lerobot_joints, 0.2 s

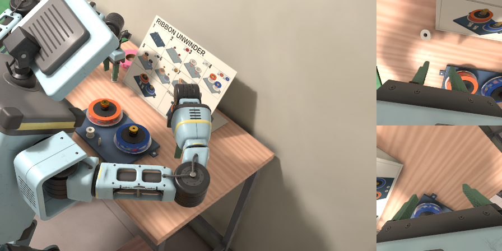R joints 120 50 -81 104 93 -99 96, 507 -261 968, 0 0 -100, -67 -74 0, 110. L joints 127 32 -94 87 -83 91 -131, 566 171 956, 0 0 -100, -9 -100 0, 49. Torso joints 385. Base. Camera -331 -908 2054, 58 43 -69, 70 -70 15
{"right_j1.pos": 119.6, "right_j2.pos": 50.0, "right_j3.pos": -81.0, "right_j4.pos": 103.7, "right_j5.pos": 92.9, "right_j6.pos": -99.5, "right_j7.pos": 96.4, "right_grip.pos": 100, "left_j1.pos": 127.1, "left_j2.pos": 32.0, "left_j3.pos": -94.4, "left_j4.pos": 86.6, "left_j5.pos": -82.7, "left_j6.pos": 90.7, "left_j7.pos": -130.8, "left_grip.pos": 44, "t1.pos": 384.8, "forward.pos": 0.0, "left.pos": 0.0, "turn_left.pos": 0.0}

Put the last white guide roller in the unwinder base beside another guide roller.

{"right_j1.pos": 119.6, "right_j2.pos": 50.0, "right_j3.pos": -81.0, "right_j4.pos": 103.7, "right_j5.pos": 92.9, "right_j6.pos": -99.5, "right_j7.pos": 96.4, "right_grip.pos": 100, "left_j1.pos": 125.0, "left_j2.pos": 31.0, "left_j3.pos": -94.6, "left_j4.pos": 77.1, "left_j5.pos": -84.3, "left_j6.pos": 90.1, "left_j7.pos": -143.6, "left_grip.pos": 44, "t1.pos": 384.7, "forward.pos": 0.0, "left.pos": 0.0, "turn_left.pos": 0.0}
